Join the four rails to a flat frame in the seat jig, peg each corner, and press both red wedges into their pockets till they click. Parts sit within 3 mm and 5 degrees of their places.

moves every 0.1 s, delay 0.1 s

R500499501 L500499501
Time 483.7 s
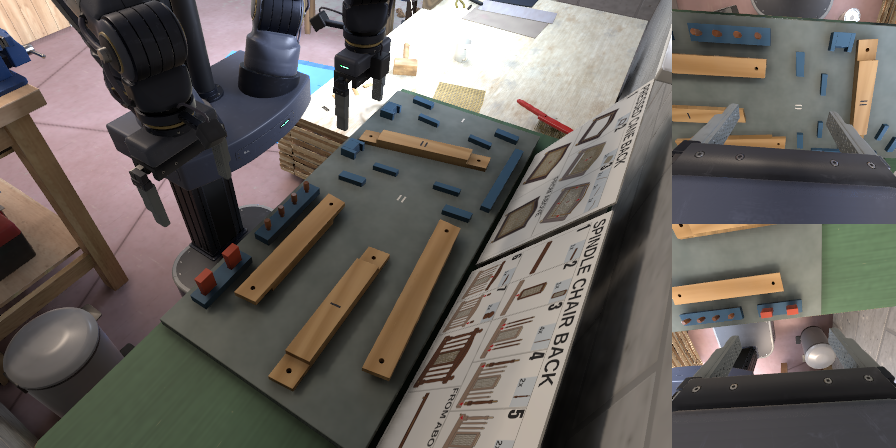C548 R451613366500600500442500418110e400531421 L514619430500600500558500582110e495536502

B505500502
B517501507
R501500501 B529503512
B532503514
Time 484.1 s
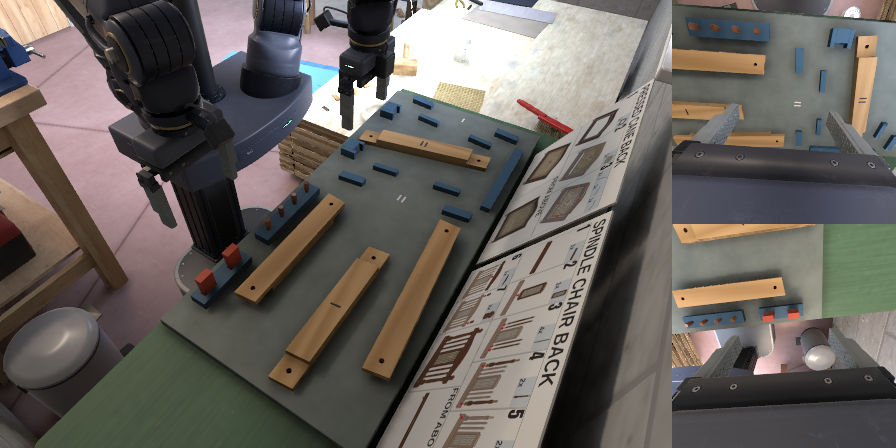C548 R456613365500600500443500418110e403531419 L518619429500600500557500582110e497536501

B522502510
hold
hold
hold
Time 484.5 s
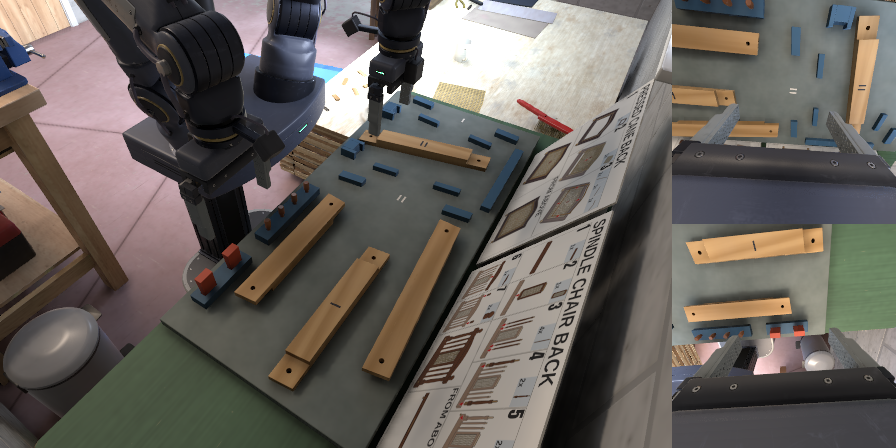C548 R466613361500600500445500416110e413531414 L527619428500600500555500584110e505536499

hold
L503502500
hold
hold
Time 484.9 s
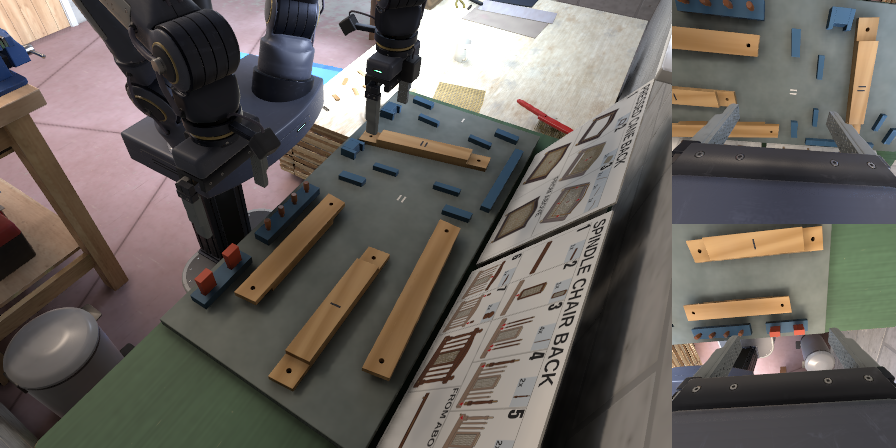C548 R466613362500600500445500416110e413531414 L527619428500600500555500584110e505536499

hold
hold
hold
R497500494500493500460 L495500489499494501460
R495502487500485500460 L490500474497487502460
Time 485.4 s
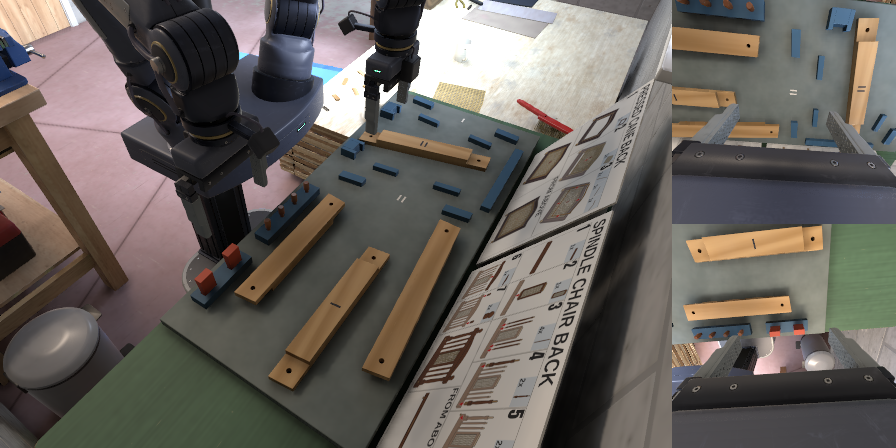C548 R466613362500600500445500416110e413531414 L527619428500600500555500584110e505536499

R493508481500480500460 L486501461496482503460
R493513481500477500500 L483502454495478504500
R493517483500475500500 L481504449495475506460
R494520486499475500464 L481506448495474506500
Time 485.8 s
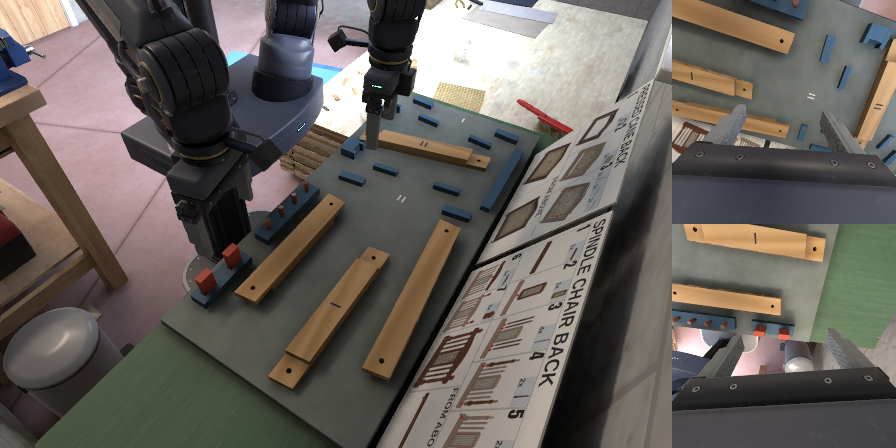C548 R464616356500600501465500406103e416532411 L523620415497600496537505593093e503540488

R495523489499474500500 L481508447495474506500
R496524491499474500500 L481511448495475507500
R497524493500475500500 L481514450495475508500
R498525495500475500500 L482518450496474508500
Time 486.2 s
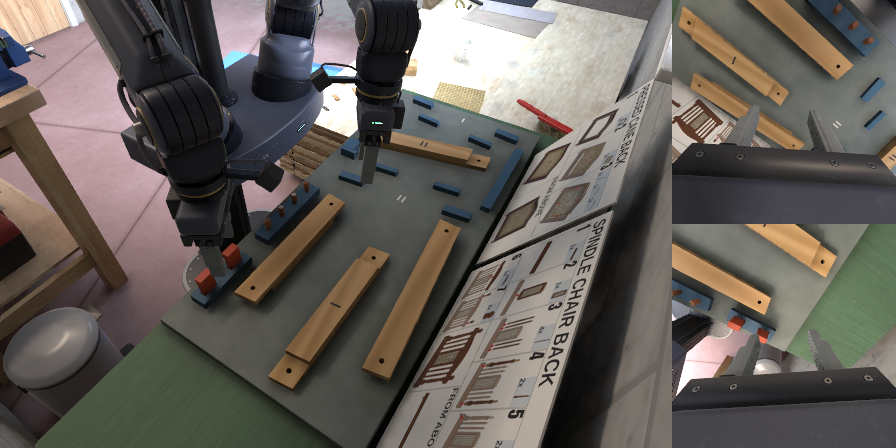C548 R462626349500600500506500400060e421533407 L514623390491599487496513599061e500549473

R498525496500475499500 L484522453496475508500
R498526497499475499500 L484528454497475509500
R498526498499475500500 L485534459497476510500
R499526499499475500500 L487539464497476511500
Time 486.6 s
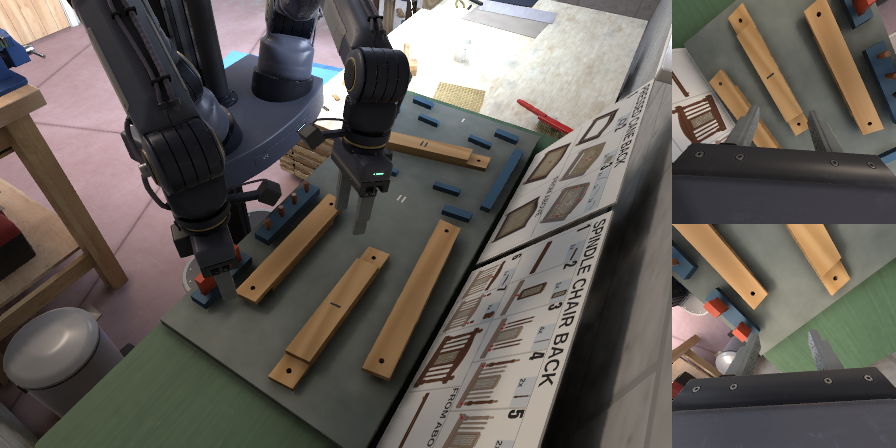C548 R461636347500600501537501407060e424536402 L508631372486597479463515592061e498565458

R499526500500475500500 L490542472497476511500
R499525500500475500500 L492544479498478510500
R499523500500477500500 L495540487499481509500
R499521501499480500500 L498534493499484508500
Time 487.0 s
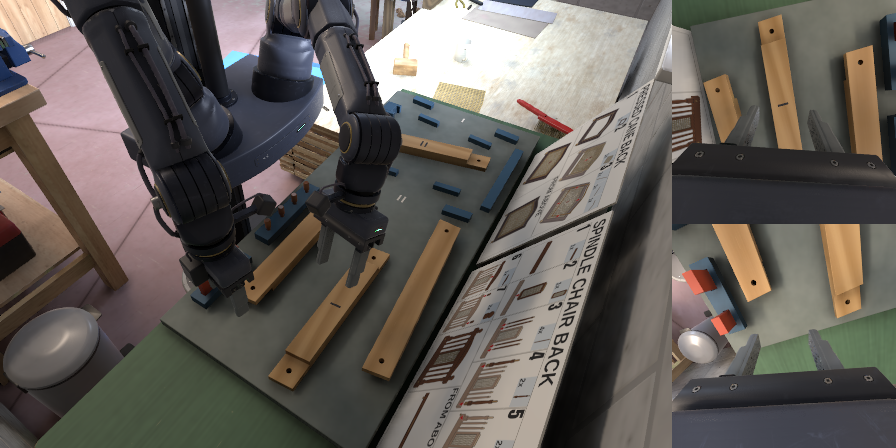C548 R461649346500600500571501430060e427540396 L502650357479593470430507571061e497580450

R500517502499483500500 L499526497499487506500
R500513501500487500500 L499520500499491505500
R500506501500493500500 L500510501
hold
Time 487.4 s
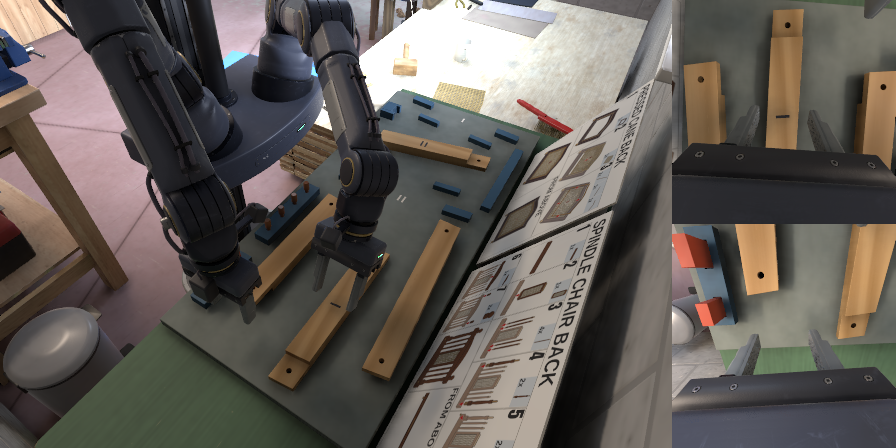C548 R460657346500600500587501450060e429543392 L501663354477591465417500556061e498586448

hold
hold
L499499502500499500500
hold
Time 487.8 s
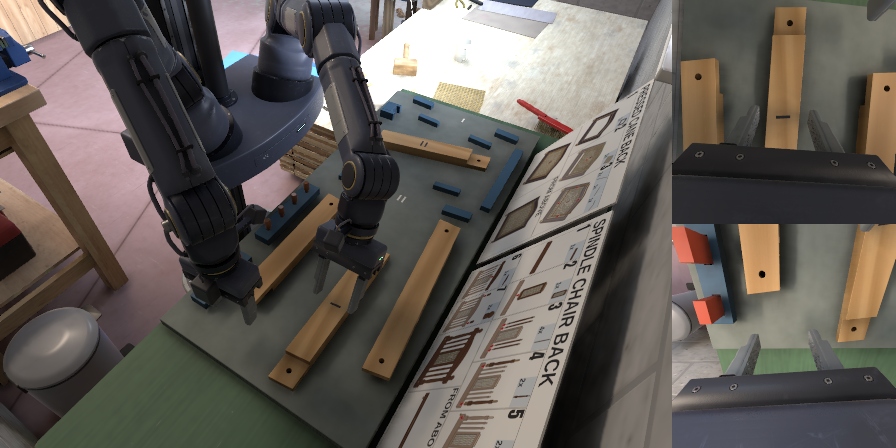C548 R460657346500600500588500452060e429543392 L502664354476591465417500555061e499587448

hold
R499498502 L500499501
hold
hold
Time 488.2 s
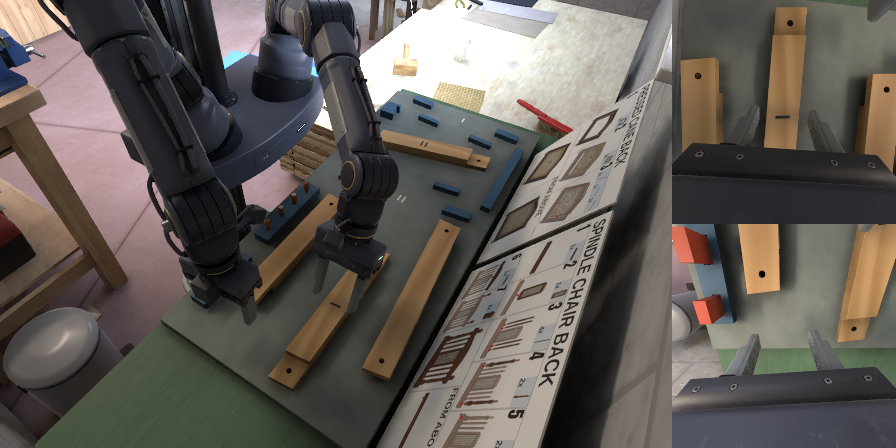C548 R460657346500600500588500452060e429543392 L502664354477591465416500555061e498586448

hold
L500509502
L500519502
L500521502
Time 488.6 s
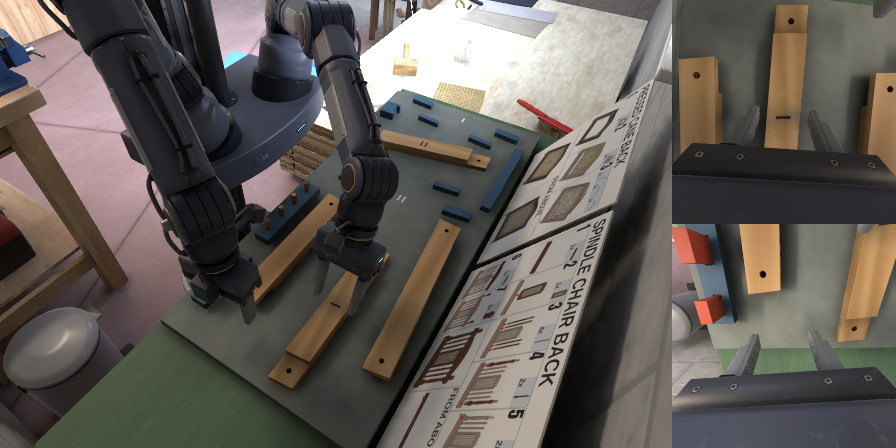C548 R460657346500600500588500452060e429543392 L502666354477591465416500555061e499587448

L500516502499501500500
L500508502
hold
L500499501
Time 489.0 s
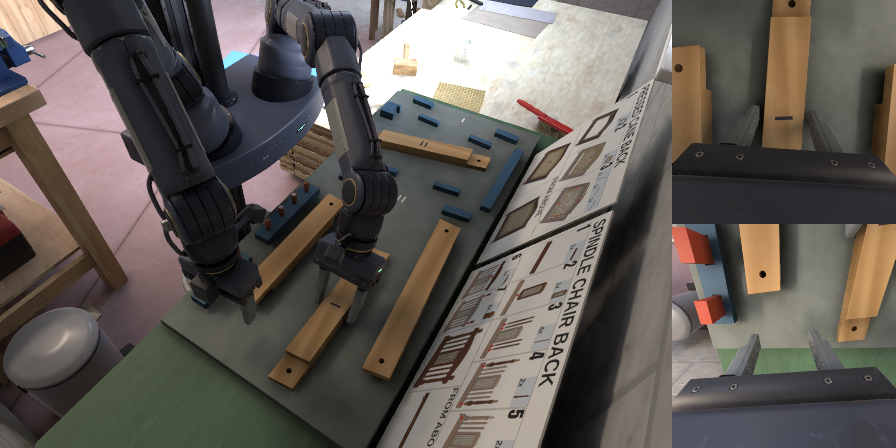C548 R460657346500600500588500452060e429543392 L502672354476590464417500555061e499591447

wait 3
L500498502
L500497503
hold
hold
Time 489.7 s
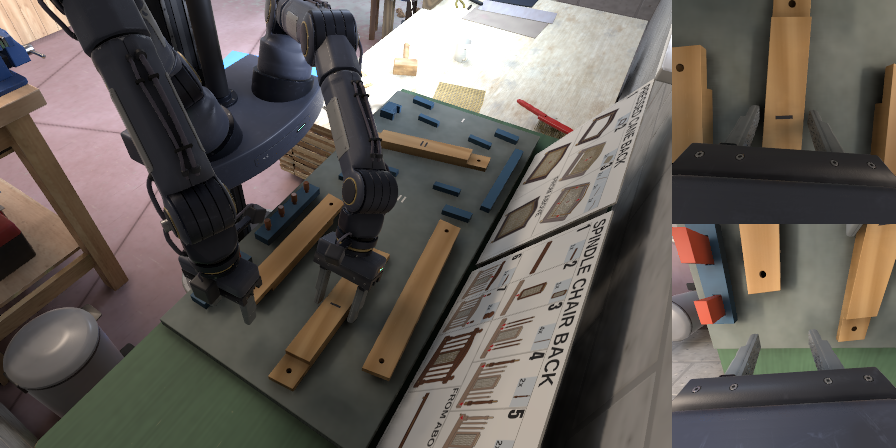C548 R460657346500600500588500452060e429543392 L502672355476590464417500555061e499590447

hold
L500500501500500500460
L500499501500500500460
L500499502500500500460
hold
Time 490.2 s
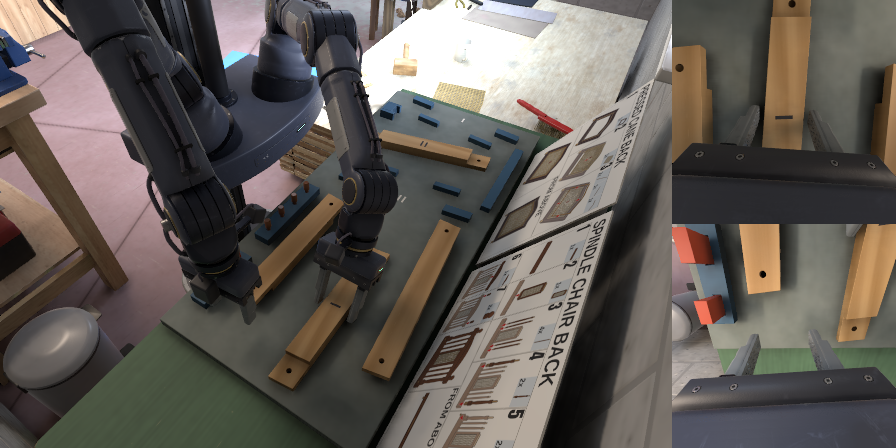C548 R460657346500600500588500452060e429543392 L502672355476590464417500555061e499591447

L499499502500500500460
L499499501500500500490
L500493501500500500490
L500481502500501500490
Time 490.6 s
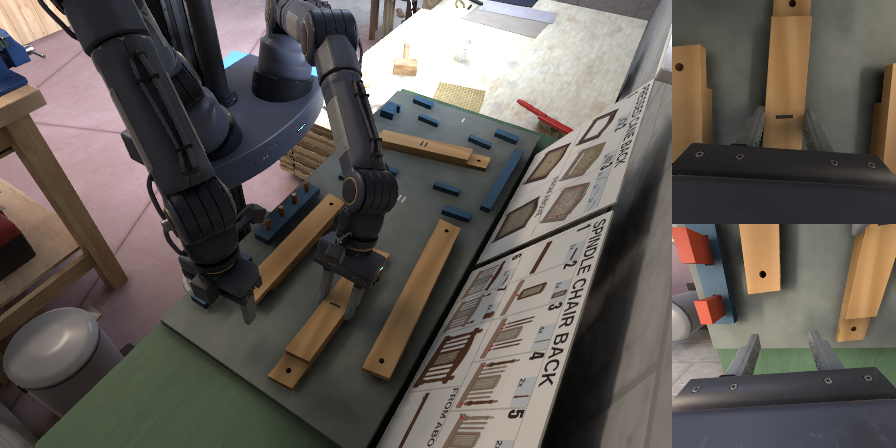C548 R460657346500600500588500452060e429543392 L502672355476590465417500555045e500590447

L505471511499505500500
L513470528499511500500
L523477541499515501500
L526488548499516501500
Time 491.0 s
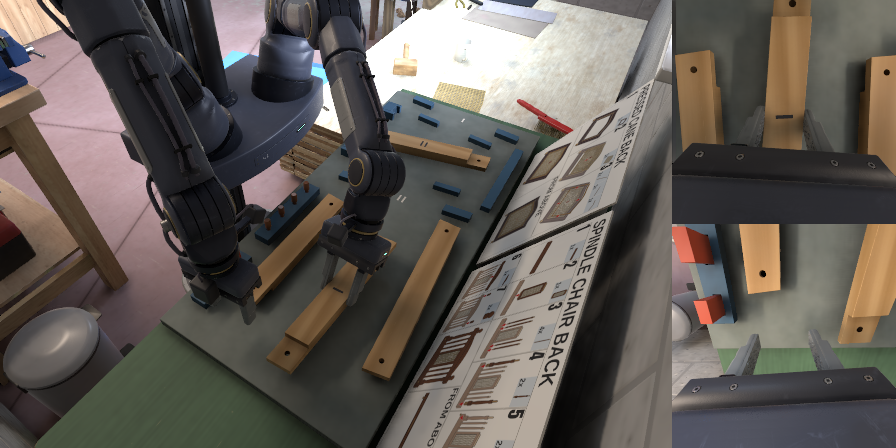C548 R460657346500600500588500452060e429543392 L504663360474590466421500562045e502581451

L528496552499517501500
L528498553499517501500
L529499553500517501500
L529499552500517500500
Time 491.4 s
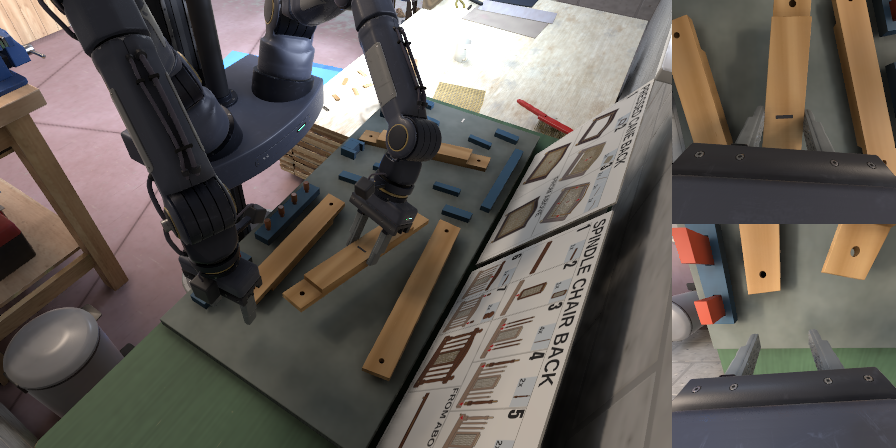C548 R460657346500600500588500452060e429543392 L516660380465589472438501578045e516571463

L528499552499517500500
L529498552499516500500
L529499553499516501500
L529499553499517501500
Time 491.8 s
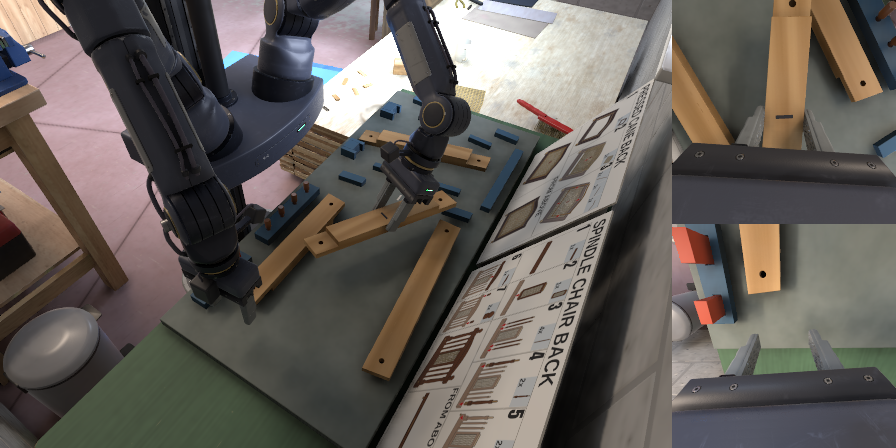C548 R460657346500600500588500452060e429543392 L526660398460589479456502590045e526566475

L529499553499517500500
L529499552499517500500
L528499551499516500500
L530499553499517500500
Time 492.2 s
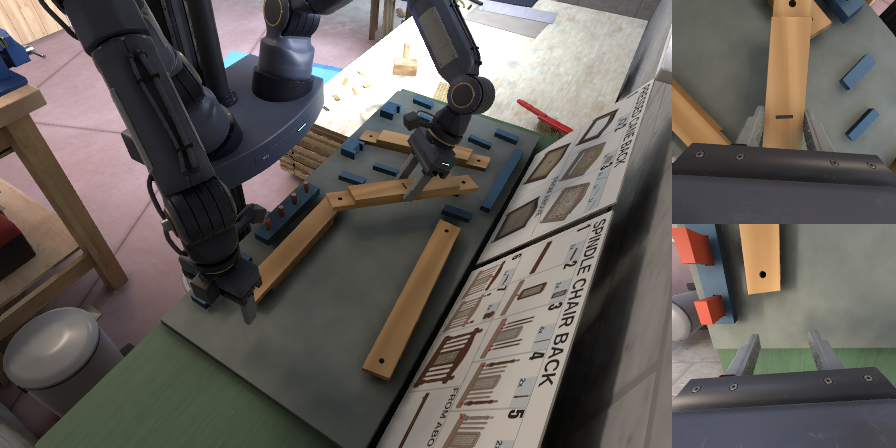C548 R460657346500600500588500452060e429543392 L538660420456589487478503598045e534564486

L529499552499516500500
L530499551499516500500
L530499552499516500500
L530499552499517499500
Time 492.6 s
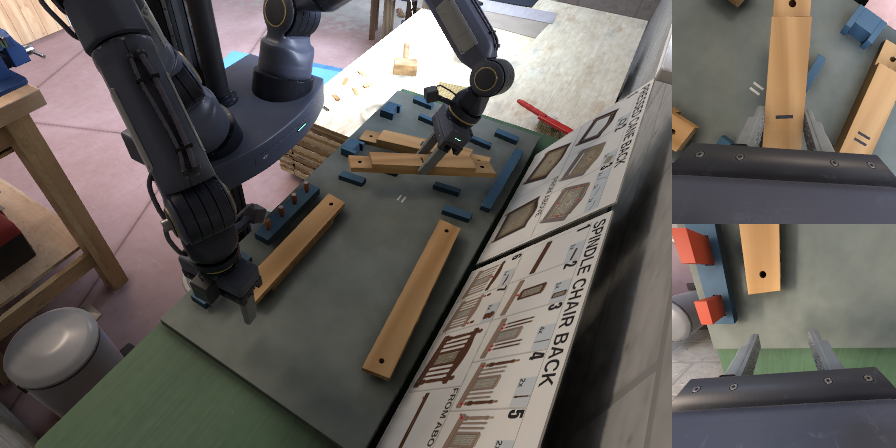C548 R460657346500600500588500452060e429543392 L552660444453588498505505600045e540564497

L529499552499517499500
L529499551499516500500
L529499551499516500500
L530499551498516500500
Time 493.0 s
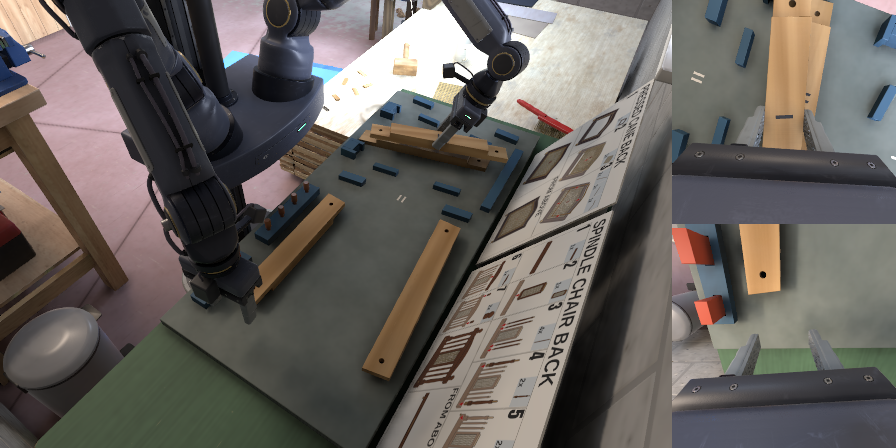C548 R460657346500600500588500452060e429543392 L563660463455589506527507596045e544564506

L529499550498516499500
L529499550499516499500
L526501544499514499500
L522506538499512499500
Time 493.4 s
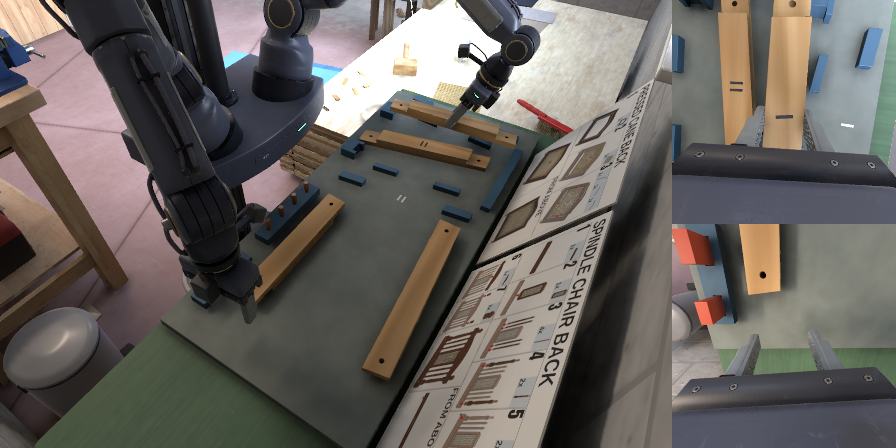C548 R460657346500600500588500452060e429543392 L575660484457589514548509587045e546565514

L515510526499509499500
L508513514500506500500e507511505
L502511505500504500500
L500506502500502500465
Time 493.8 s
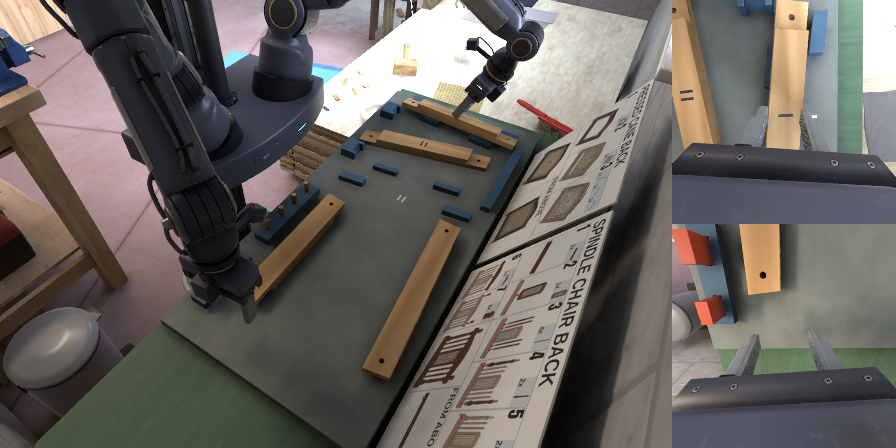C548 R460657346500600500588500452060e429543392 L584664498461590520562510578036e549568518

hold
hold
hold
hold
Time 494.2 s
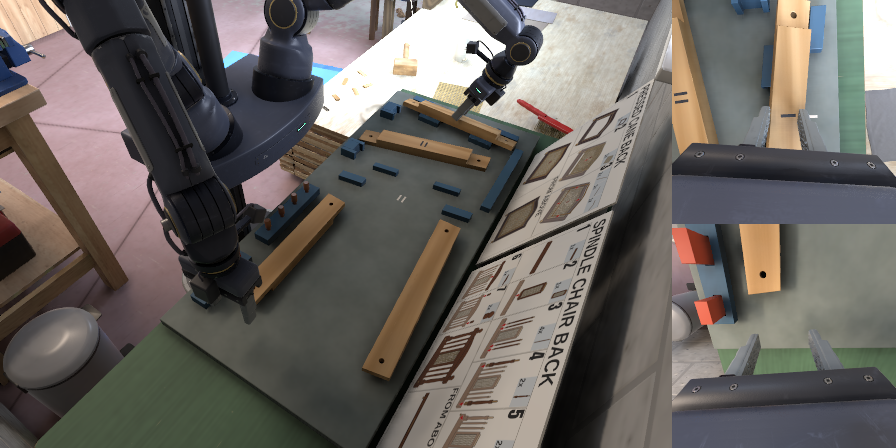C548 R460657346500600500588500452060e429543392 L583665497460590520563511576028e550570518

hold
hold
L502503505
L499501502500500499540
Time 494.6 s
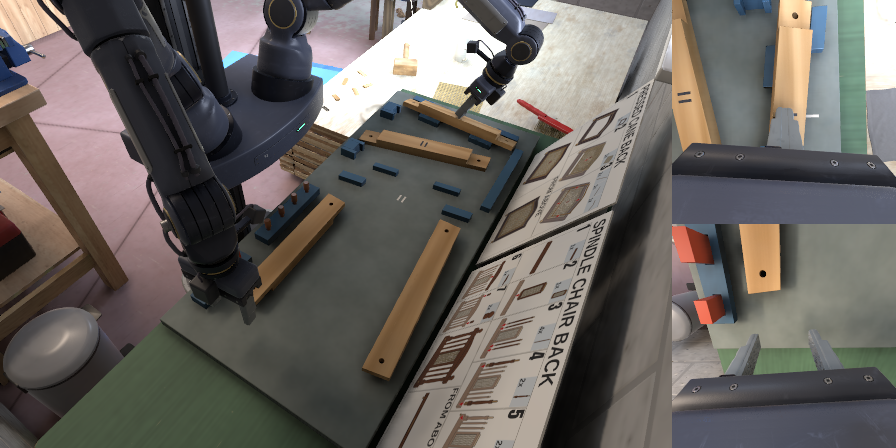C548 R461657346500600500588500452060e429543392 L584665498460590520563511577000e550570518

L498498501499500499540
L499494502496499498540
L500493501492498496540
L500495502487497494540
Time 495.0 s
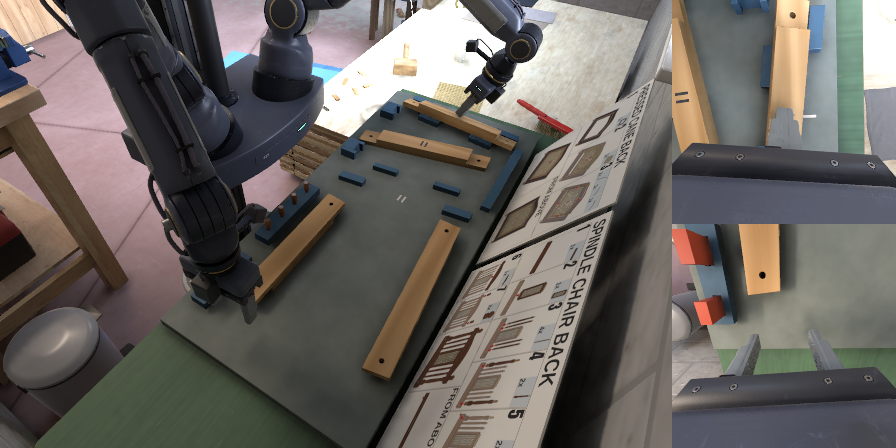C548 R461657346499600500588500452060e429543392 L584664498462591518563512577000e549568520

L501499502485497493540
L502500503484497492530
L502502502484496493500
L501502503485496493500
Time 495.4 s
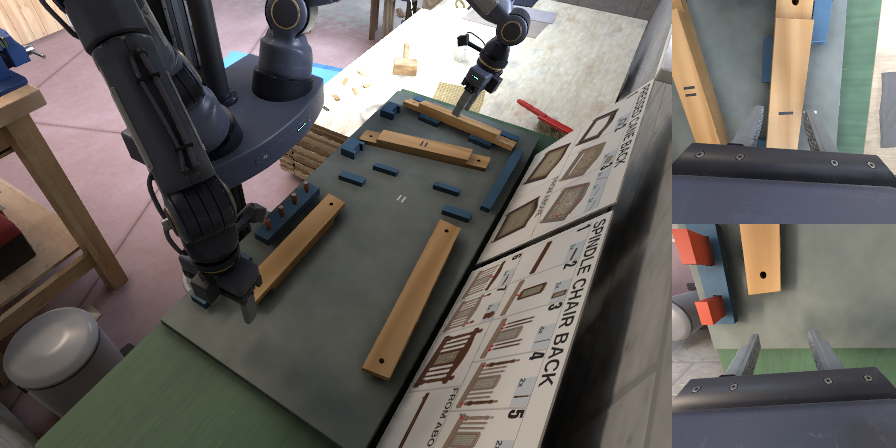C548 R460657346499600500588500452060e429543392 L585664499470596498562521576058e545562530

L501503503487497494500
L500503502489498495500
L499506499493499497500
L498510498
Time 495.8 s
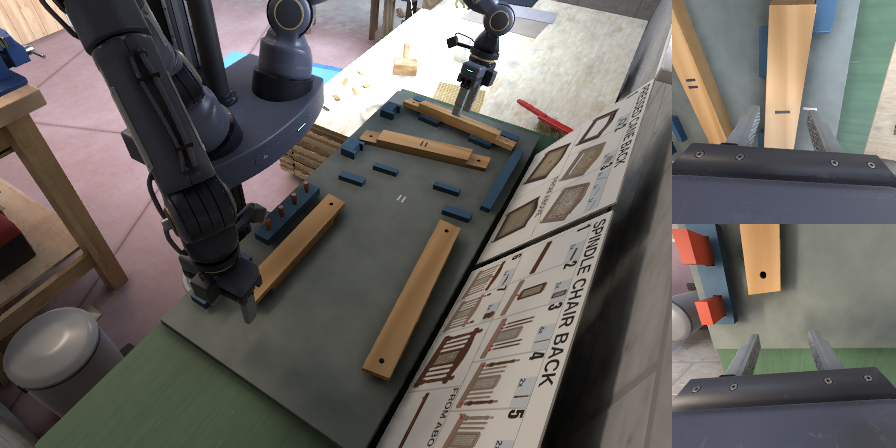C548 R460657346499600500588500452060e429543392 L585665500479595478561530574059e543560540

L497512497
L496511498
L497507498
hold
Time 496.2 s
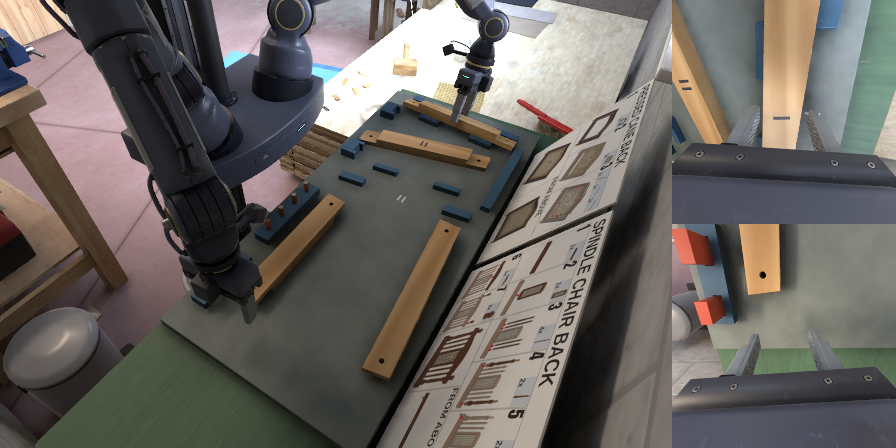C548 R460657346499600500588500452060e429543392 L584670499480595476561531573059e544562540

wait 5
L499500500
hold
hold
hold
L498499500500500500460
L498498499500500500460
